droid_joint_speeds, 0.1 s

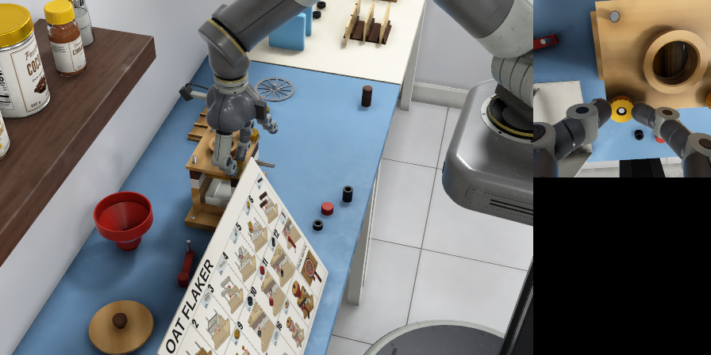R joints -50 41 -45 111 26 53 60, 552 123 173, 0 -2 -100, -2 -100 2, 19, tips 0 -23 175, 30 126 156, 0 19 177, -30 112 167. Torso joints 907. Base. Camera 89 1090 1098, 28 -68 -67, -93 -38 -1

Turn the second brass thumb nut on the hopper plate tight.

[-0.33, 0.30, -0.50, -0.02, 0.40, 0.36, 1.72, 0.97, 0.000, 0.000, 0.000, 0.000, 0.000, 0.000, 0.000, 0.000, 0.000, 0.000, 0.000, 0.000, 0.000, 0.000, 0.000, 0.00]
